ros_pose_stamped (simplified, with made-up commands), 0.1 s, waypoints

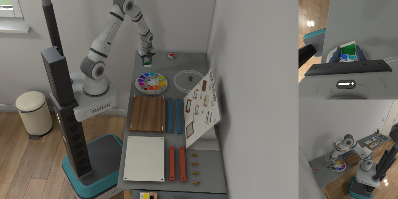R 521 130 86, 1 1 -100, 98 -18 0, 46. Base. Camera -451 -1340 1414, 41 60 -69, 83 -55 1
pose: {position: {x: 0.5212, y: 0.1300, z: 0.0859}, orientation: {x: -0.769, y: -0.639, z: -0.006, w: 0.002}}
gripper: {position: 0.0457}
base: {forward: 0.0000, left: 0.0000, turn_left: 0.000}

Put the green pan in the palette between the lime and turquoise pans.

pose: {position: {x: 0.5369, y: 0.0752, z: 0.0763}, orientation: {x: -0.652, y: -0.759, z: -0.001, w: 0.002}}
gripper: {position: 0.0379}
base: {forward: -0.0013, left: 0.0000, turn_left: 0.000}
